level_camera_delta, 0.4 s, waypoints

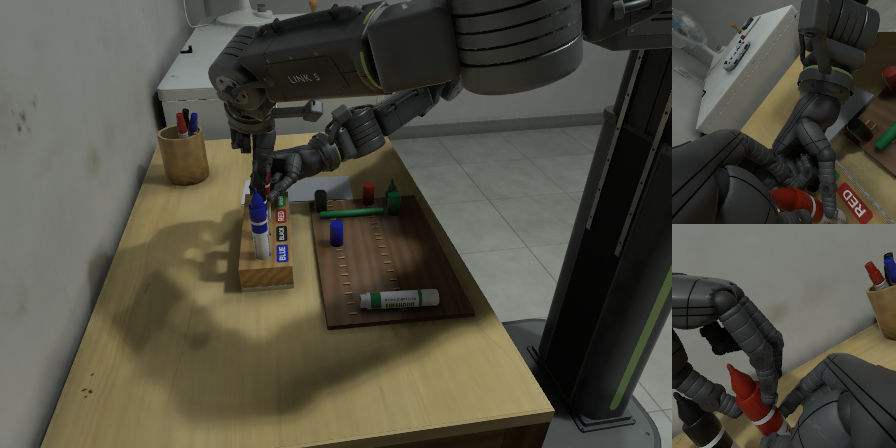R -116 366 660, -34 33 -88, -93 -1 36, 7, tips 13 25 104, 13 51 105, 5 37 53, -8 36 47, -18 35 43. L -115 326 657, -12 99 -1, 7 0 -100, 14, tips 16 -24 104, 20 -52 106, 5 -50 105, -8 -34 48, -18 -34 43. Base. Camera 1195, -1 54 84, 100 1 0

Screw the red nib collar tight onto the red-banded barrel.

R500500500500500500493t500499500i500500501m500500500r500500500l500500500 L500500500500500500499t500501500i499500500m500499500r500501500l500500500 B500500500
